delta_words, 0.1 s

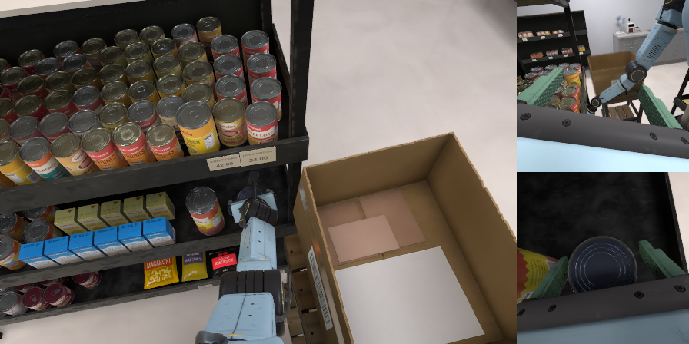R -82 904 467, -16 76 64, 96 -2 27, 100. L -441 357 256, 100 7 3, 1 31 -95, 110. Camera 1675, -5 85 52, 100 6 0

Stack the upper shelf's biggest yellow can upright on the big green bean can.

R left 3 up 33 near 10 tipaway 1 ccw 4 tipleft 1 L near 1 tipaway 0
